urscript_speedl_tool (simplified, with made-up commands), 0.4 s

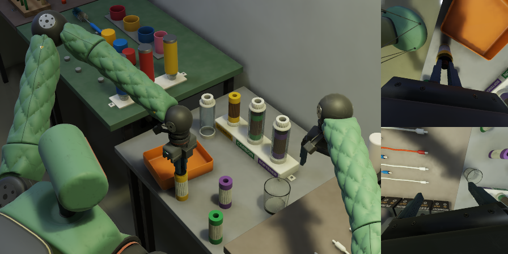R 347 1059 1054, 0 100 0, -81 0 58, 110. L -58 1249 1258, 0 100 0, 71 0 70, 15. Camera 1292, -1 65 76, 100 2 0

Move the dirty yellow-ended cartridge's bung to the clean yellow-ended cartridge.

right: speedl(in_tool([0.001, 0.001, -0.001, 0.00, 0.00, 0.00]), a=5)
right: rq_move(0)
left: speedl(in_tool([-0.001, -0.001, 0.030, 0.00, 0.00, 0.00]), a=5)
left: rq_move(239)
